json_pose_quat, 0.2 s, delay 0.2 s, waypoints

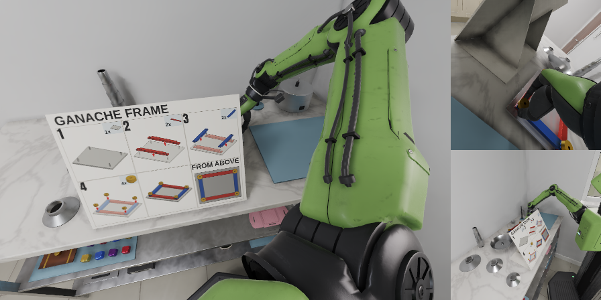R 478 -392 41, 0 0 -100, 31 95 0, 13, tips 15 27 125, 15 66 125, 7 44 71, -10 42 64. Base. Head -38 48. Camera 113 -49 492, 53 -41 -74, -62 -79 0
{"arm": {"position": [0.478, -0.392, 0.041], "rotation": [0.002, -0.159, -0.987, 0.000], "gripper": 0.013, "thumb": [0.015, 0.027, 0.125], "index": [0.015, 0.066, 0.125], "middle": [0.007, 0.044, 0.071], "ring": [-0.010, 0.042, 0.064]}, "base": [0.000, 0.000, 0.000], "head": [-0.663, 0.839]}

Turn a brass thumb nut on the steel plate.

{"arm": {"rotation": [0.002, -0.154, -0.988, -0.001], "gripper": 0.015, "thumb": [0.001, 0.028, 0.125], "index": [0.029, 0.067, 0.125], "middle": [0.007, 0.044, 0.070]}}
